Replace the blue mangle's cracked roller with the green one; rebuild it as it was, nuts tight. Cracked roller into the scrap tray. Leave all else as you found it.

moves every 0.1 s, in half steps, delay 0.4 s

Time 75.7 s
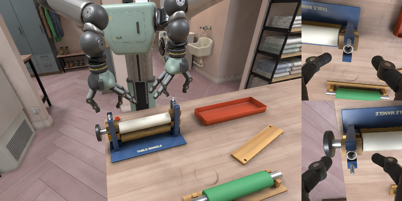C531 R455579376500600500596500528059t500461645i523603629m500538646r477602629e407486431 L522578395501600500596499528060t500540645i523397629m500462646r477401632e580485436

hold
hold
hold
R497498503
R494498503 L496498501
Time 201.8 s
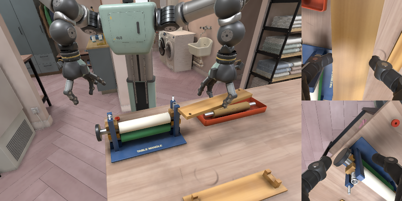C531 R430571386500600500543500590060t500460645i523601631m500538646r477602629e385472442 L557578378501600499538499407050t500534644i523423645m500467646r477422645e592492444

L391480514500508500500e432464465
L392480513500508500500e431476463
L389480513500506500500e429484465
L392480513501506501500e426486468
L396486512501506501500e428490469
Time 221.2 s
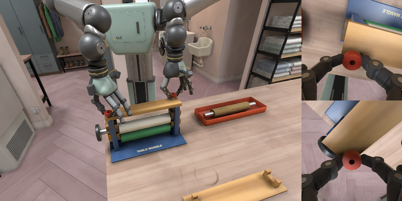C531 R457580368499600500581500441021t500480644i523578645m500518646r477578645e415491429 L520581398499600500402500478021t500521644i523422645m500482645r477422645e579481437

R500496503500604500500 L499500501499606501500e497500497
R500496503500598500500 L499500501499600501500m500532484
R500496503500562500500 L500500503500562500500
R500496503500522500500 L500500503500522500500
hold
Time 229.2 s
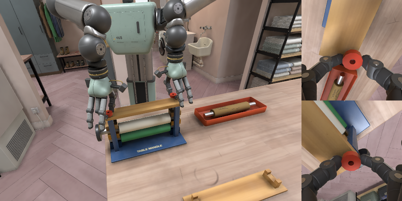C531 R457580368499600501471501404024t500477645i523578645m500519646r477577645e416494428 L521582398500600500448500585023t500522645i523422645m500481646r477421645e578479437

R498498504500392500500t500495500m500504500 L498498504500392500500t500506500i500492496m500494500r500492496e504512496
R500498503500392500500t500496499 L500498503500392500500t500506500i500486492m500493500r500486492
R500498506500392497500t500498500i500508496m500503500r500508496 L499498501500390500500i500486492m500496500r500486492
R498498504500392497500i500514492r500514492e504492504 L498498504501392499500t500501500i500487491r500489493e500512494
R496498504499390499500i500514492m500502500r500514492e507496502 L496498504501390499500t500499500i500489492r500493494
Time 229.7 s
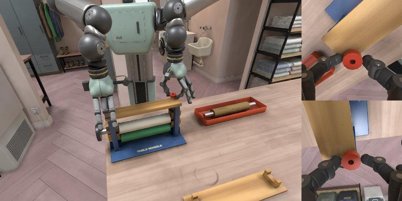C531 R457580368499600500540501408031t500474645i523578645m500522646r477577645e417489430 L521581398500600500405500531031t500526645i523420644m500478646r477419644e579482437

R496498504500390500500i500513491r500513491e506502500 L496498504500390500500i500491493r500495496
R498498504500392500500i500512491r500511492e503504500 L498498504500392500500r500493494
R500500506499390499500i500509493r500509494e506504497 L498498504501390499500
R498498504499392499500i500506495r500507495e504502499 L497498503501392499500i500498499
R497496503500392500500e504506499 L497498503500390500500r500498498
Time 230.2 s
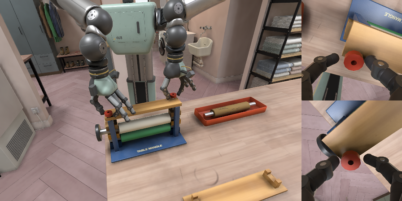C531 R457580368499600500599501487036t500472645i523593637m500526646r477592637e417485431 L520581398499600500425499434038t500529645i523401632m500473646r477403634e581485436

R496498504501390499500 L497498503500390500500
R497500506501392499500i500502498e504504499 L497498503501392499500e496506493
R498498504499392499500e500506497 L497498503501392499500e487488495
R497500503499392499500e503506497 L496498501500392500500
R496498504499390499500e506506497 L497498503500390500500e496500496
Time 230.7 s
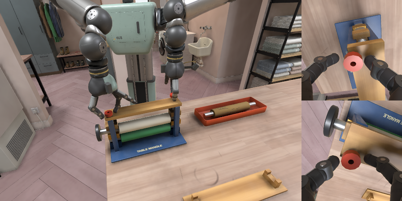C531 R457580369500600500561500579036t500472645i523601631m500526646r477602629e417484432 L520581398499600500519500402037t500528645i523397629m500473646r477399631e582488436

R497498503500392500500e507506499 L497498503501392499500
R497498503500390500500e510506499 L499498501501392499500r500497497
R497498503500390500500e506508497 L499498501500390500500e493496498
R497498503500392497500e506506497 L500498503500392500500
R497498503500390497500e507504499 L498496504500390500500e497502497
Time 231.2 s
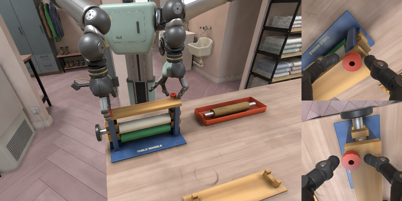C531 R457580369500600500464500593036t500472645i523601631m500526646r477602629e416485431 L520581398500600500594500465037t500528645i523397629m500473646r477399631e581487435

R497498503499390499500e511506498 L497498503500390500500
R497498503499392499500t500501500i500502498m500499500e507510496 L499498501501392499500t500498500m500501500r500498498
R499500501500392500500t500505500m500495500e509508497 L500500503501392499500t500495500m500505500e493494498
R499500501500396500500t500508500m500492500 L499498501500396500500t500491500m500508500e494490500
R498498504499412499500t500508500 L500496503500412500500t500490500m500510500
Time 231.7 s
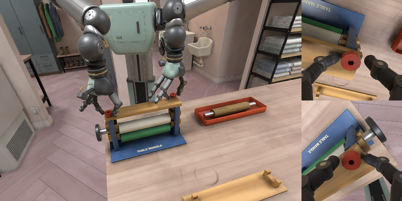C531 R457580369501600501401500515036t500472645i523601631m500526646r477602629e417485431 L520581398500600500577500564037t500528645i523397629m500473646r477399631e581488435

R498496504499440499500t500504499i500501499m500494498 L498498504500440500500t500496499i500501501m500505499r500498498
R497498506500510500500t500508497i500499501m500487495r500497503 L497498503500510500500t500491497i500504503m500513495r500501500
R496498504500576500500t500514494i500496503m500478490r500493505 L497498503500576500500t500486494i500506505m500523490r500503503e489490497
R496498504500606500500t500514494i500494505m500478490r500492506 L497498503497606500500t500485493i500506505m500524489r500505504
R497496506500610500500t500516494i500493505m500476490r500494505 L496498504497610500500t500483494i500506505m500525490r500505504e492486500
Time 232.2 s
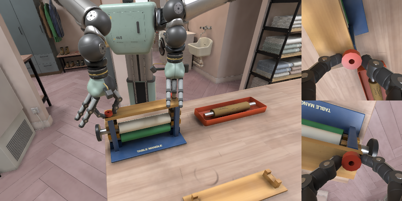C531 R457580368500600501421500438025t500478645i523600631m500520647r477602629e419483432 L520581398500600501507499600024t500521645i523397629m500480647r477400632e581487435

R497496506501608501500i500494505r500493505 L497496506500608500500t500484494i500506505r500505504
R497498506501610501500i500494504 L497496506500610500500i500507505r500505503
R498498507499608501500i500494504r500493504 L497498506500608500500i500506504m500525489
R498496507499610501500r500493504e502514496 L497496508500608500500r500503502
R498496507500610500500i500496502r500493504e511504498 L497496508500610500500i500504502r500506503
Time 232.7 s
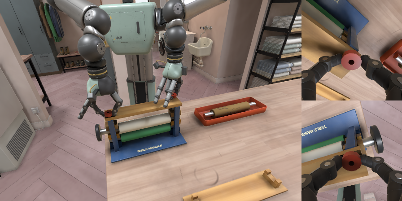C531 R457580368501600501402500519021t500479644i523592638m500518645r477594637e415489430 L520582398500600500580500560022t500520644i523406636m500480646r477407637e580485436

R498496507500608500500r500493504e510500499 L497498508500610500500i500504502
R500498506500608500500i500498501e510504499 L498498510500608500500i500504502r500504502
R500498506500608500500i500496502r500496502e511506498 L500496508500608500500i500505502r500505502
R500496506499610501500e513508496 L500498508500610500500
R500498506500610503500e511508498 L501498510500610500500i500505502r500505502e499502499
